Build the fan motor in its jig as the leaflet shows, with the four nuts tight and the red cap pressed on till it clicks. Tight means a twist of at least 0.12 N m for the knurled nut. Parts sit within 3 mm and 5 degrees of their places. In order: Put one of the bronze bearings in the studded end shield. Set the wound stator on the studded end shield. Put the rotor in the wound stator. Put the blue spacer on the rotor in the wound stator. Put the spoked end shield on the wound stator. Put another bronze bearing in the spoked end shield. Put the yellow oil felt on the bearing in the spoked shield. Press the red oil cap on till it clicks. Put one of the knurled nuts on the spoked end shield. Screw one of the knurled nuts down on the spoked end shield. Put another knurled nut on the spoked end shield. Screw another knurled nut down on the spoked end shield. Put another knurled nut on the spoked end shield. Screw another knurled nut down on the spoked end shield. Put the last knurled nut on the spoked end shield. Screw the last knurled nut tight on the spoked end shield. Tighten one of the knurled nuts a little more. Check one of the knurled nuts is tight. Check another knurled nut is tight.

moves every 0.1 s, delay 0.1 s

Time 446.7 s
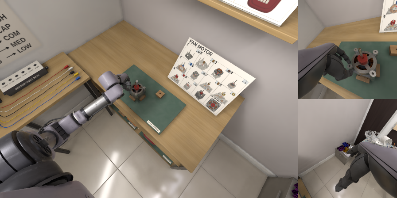C563 R609646216512594532594500465096t515488623i526605624m505606625r484606622l460602603e531653168 L468682362521598495514492401010t514470624i522436625m505456563r488458556l472461551e410644276 E543563

L501500496500445501500m500502507r500501506l501502505
L502501496500445501500t501501500m500501507r500501506l500502505
L503501497500445501500m500500505r500501505l500501504
L503500497500450501500t500498500m500499504r500500504l500500503
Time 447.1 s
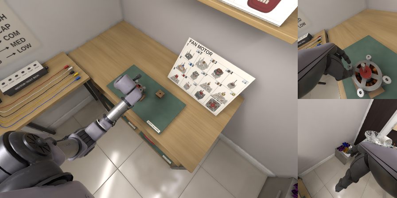C563 R609646216512594532594500465096t515488623i526605624m505606625r484606622l460602603e531653168 L468682361519598511576492436009t515471624i522436625m505457571r489460563l473463557e431650272 E543563

L502499498499470501500t500495500i500503500
L500500499499489501500r500500501
hold
L500500500500505501500t500501500i500503501
